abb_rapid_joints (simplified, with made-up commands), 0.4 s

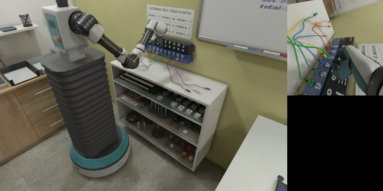R joints 31 23 101 57 -92 -84, 572 -260 1040, 58 -5 -81, 3 100 -4, 1, tips 18 35 107, 21 56 108, 7 46 62, -11 43 55, -22 42 51. Torso joints 413. Base. Camera -526 -1111 1549, 59 56 -58, 67 -74 -3
MoveAbsJ [31.3,23.1,101.0,56.9,-92.0,-83.7], v10, fine, tool0;
g_MoveTo 1.4;
Set_thumb [18.1,34.6,106.7];
Set_index [20.7,56.4,108.4];
Set_middle [6.7,45.6,62.3];
Set_ring [-10.5,43.3,55.5];
Set_little [-22.1,41.8,50.6];
Set_torso [412.5];
Set_base [0.0,0.0,0.0];

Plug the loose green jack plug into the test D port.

MoveAbsJ [31.6,22.9,100.6,56.7,-92.0,-83.9], v10, fine, tool0;
g_MoveTo 0.0;
Set_thumb [19.8,44.1,102.2];
Set_index [20.8,47.0,102.6];
Set_middle [6.7,45.6,62.4];
Set_ring [-10.8,43.6,55.3];
Set_little [-21.4,41.1,50.7];
Set_base [0.1,-0.1,0.0];
